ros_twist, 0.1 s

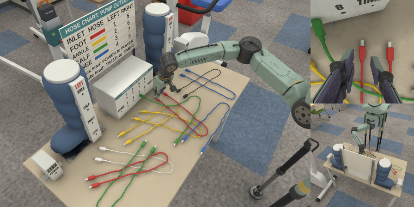R 859 83 64, 22 -5 -97, -23 -97 0, 27. Base. Camera 411 758 913, 37 -54 -76, -81 -59 2

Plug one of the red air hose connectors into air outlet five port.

twist: {linear: {x: 0.002, y: 0.001, z: -0.102}, angular: {x: 0.00, y: 0.00, z: 0.00}}
gripper: {position: 0.027}
cmd_vel: {linear: {x: 0.000, y: 0.000}, angular: {z: 0.00}}
